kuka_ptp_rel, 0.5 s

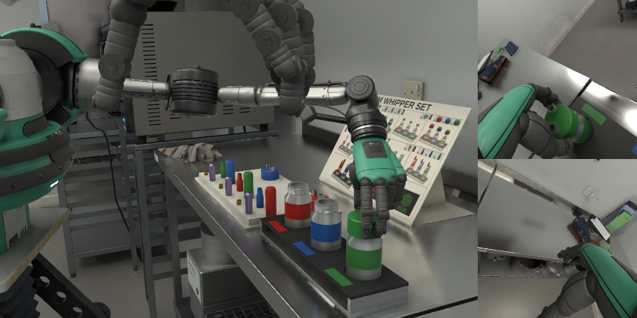R joints 120 95 -73 121 -91 101 -146, 340 -404 397, -1 0 -100, 98 -19 -1, 96, tips 15 -12 123, 21 106 124, 4 106 125, -13 107 122, -28 104 102. L joints 83 9 -76 39 109 -76 -69, 592 4 132, 0 1 -100, 6 100 1, 56, tips 16 -12 124, 24 -82 125, 6 -82 125, -10 -42 56, -22 -42 51. Torso joints 345. Base. Camera 351 -692 426, 5 97 -25, 100 -6 -3

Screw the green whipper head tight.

R: PTP_REL {A1 -0.07, A2 0.04, A3 -0.08, A4 -0.28, A5 -0.06, A6 -0.14, A7 -0.27}
L: PTP_REL {A1 5.86, A2 13.74, A3 -14.54, A4 32.07, A5 -25.20, A6 22.96, A7 71.85}
L: GRIP(62.6)
L: SET_thumb({thumb_x -1.4, thumb_y 3.5, thumb_z 0.0})
L: SET_index({index_x -0.4, index_y -3.9, index_z 0.0})
L: SET_middle({middle_x 1.0, middle_y -3.7, middle_z 0.0})
L: SET_ring({ring_x 0.6, ring_y 1.8, ring_z 5.4})
L: SET_little({little_x 0.1, little_y 2.1, little_z 5.9})
